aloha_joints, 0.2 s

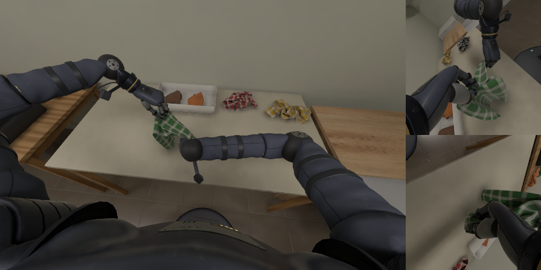R joints 62 6 -95 107 27 -85 -9, 431 80 917, 65 -38 -65, 1 87 -50, 0, tips 17 52 119, 21 60 127, 4 53 123, -12 50 122, -28 53 110. L joints 95 64 -101 98 124 -64 -64, 486 251 1043, 0 0 -100, -2 100 0, 0, tips 16 -47 122, 23 -61 126, 5 -59 126, -13 -54 122, -28 -55 110. Torso joints 765. Base. Head 8 55. Camera 122 10 1466, 57 8 -82, 14 -99 0
[1.659, 1.113, -1.769, 1.718, 2.168, -1.108, -1.119, 0.00, 0.016, -0.047, 0.122, 0.023, -0.061, 0.126, 0.005, -0.059, 0.126, -0.013, -0.054, 0.122, -0.028, -0.055, 0.110, 1.090, 0.100, -1.661, 1.864, 0.476, -1.481, -0.163, 0.00, 0.017, 0.052, 0.119, 0.021, 0.060, 0.127, 0.004, 0.053, 0.123, -0.012, 0.050, 0.122, -0.028, 0.053, 0.110, 0.765, 0.000, 0.000, 0.000, 0.139, 0.960]

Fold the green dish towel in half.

[1.660, 1.113, -1.769, 1.717, 2.167, -1.110, -1.119, 0.00, 0.020, -0.076, 0.104, 0.019, -0.036, 0.115, 0.005, -0.048, 0.120, -0.013, -0.053, 0.121, -0.028, -0.055, 0.110, 1.090, 0.102, -1.662, 1.866, 0.473, -1.479, -0.162, 0.00, 0.020, 0.074, 0.105, 0.020, 0.034, 0.114, 0.005, 0.047, 0.120, -0.012, 0.050, 0.122, -0.028, 0.052, 0.110, 0.765, 0.000, 0.000, 0.000, 0.139, 0.960]
